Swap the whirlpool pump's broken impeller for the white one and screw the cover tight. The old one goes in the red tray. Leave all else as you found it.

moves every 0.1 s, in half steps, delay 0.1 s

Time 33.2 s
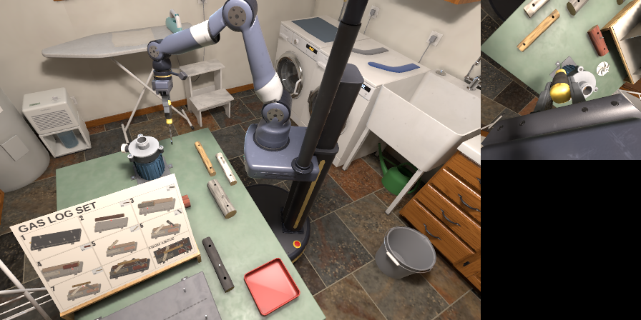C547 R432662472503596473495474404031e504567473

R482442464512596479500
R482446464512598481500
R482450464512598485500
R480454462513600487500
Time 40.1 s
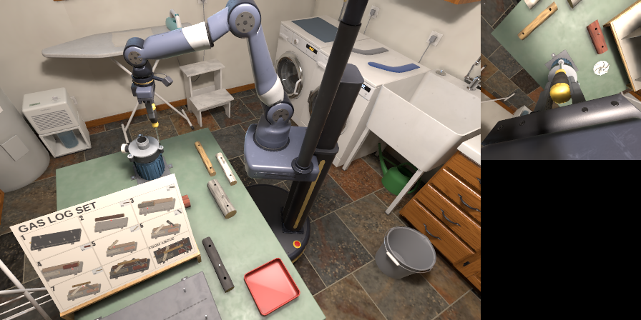C547 R425650448500600500504500400031e505566460

R500500500500620500500
R500498502500620500500
R500498502500618500500
R500498502500620500500
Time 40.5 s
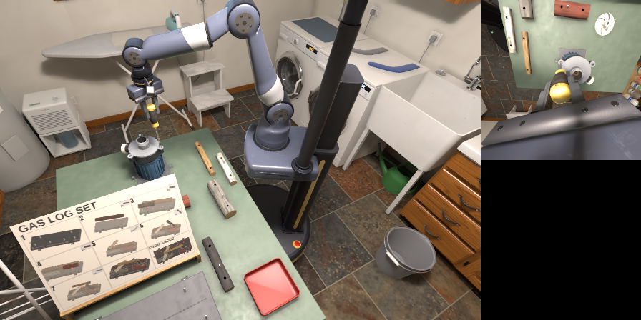C547 R425650448500600500424500435031e504566460

R502498500500620500500
R502498500500620500500
R500498502500616500500
R500498502500610500500
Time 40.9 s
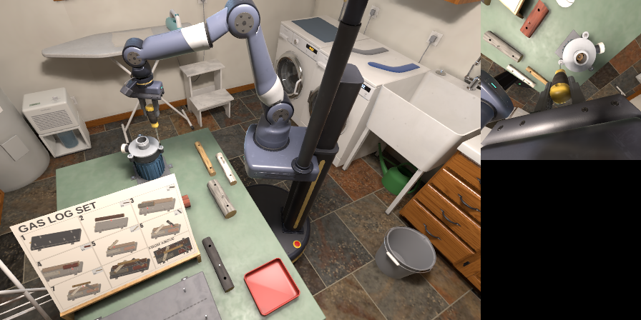C547 R425650448500600500402500519031e504566460

R502508502500570500500
R502516502500516500500
R502512502500454500500
R502504502500406500500
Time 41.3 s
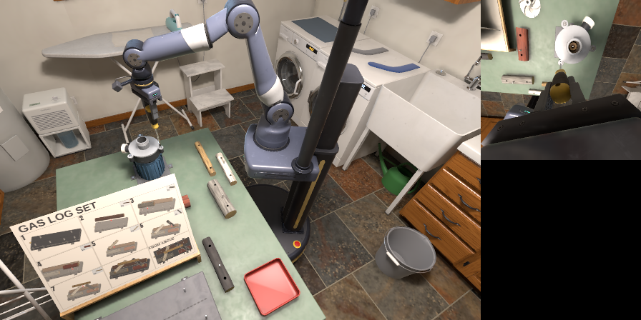C547 R425652448500600500424500565031e504567460

R504502502500386502500
R504502502500382500500
R502502502500380500500
R502502502500380500500
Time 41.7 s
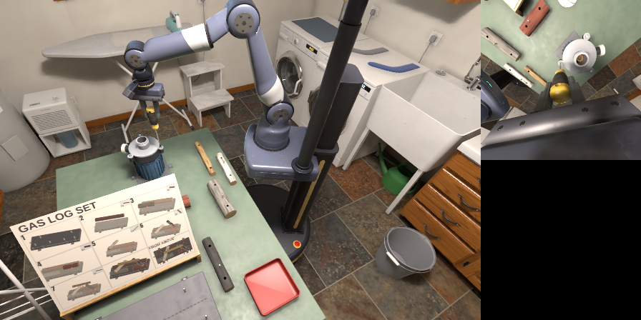C547 R425652448500600500400500493031e504566460

R502502502500380500500
R502502502502382500500
R502502502502380500500
R502502504500382500500
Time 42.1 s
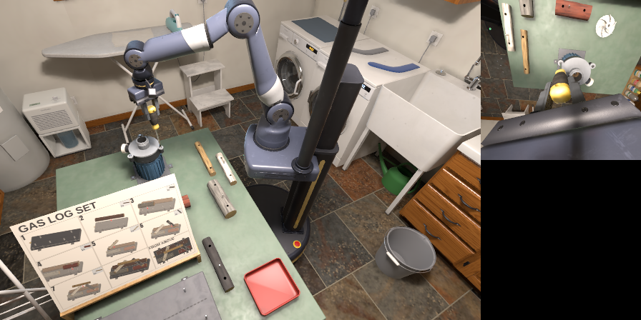C547 R425652448500600500443500418031e504567460

R502502504500382500500
R502502504502382500500
R502502504502382502500
R502502504502382502500
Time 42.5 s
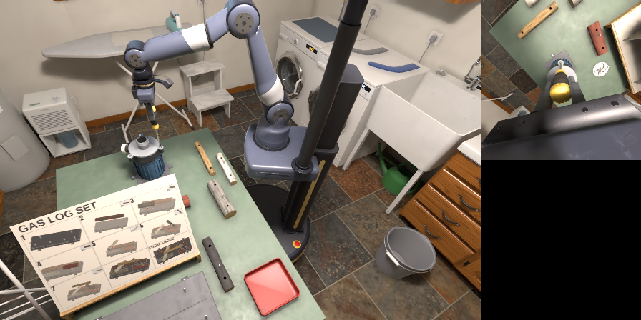C547 R425652448500600500528500404031e504566460

R500502504502380500500
R500502502502380500500
R500502502502380502500
R500502502502382502500
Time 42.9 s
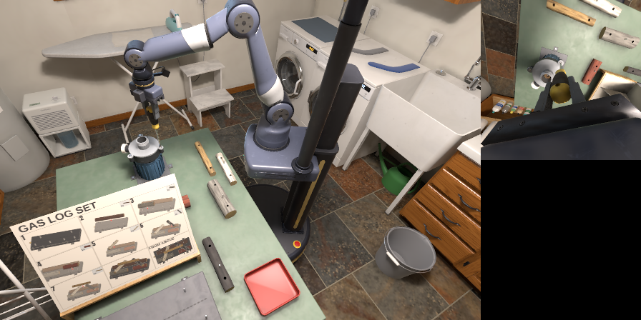C547 R425652448500600500592500461031e504566460

R500502502500382502500
R498502502500382500500
R500502502500382502500
R500502502500388502500
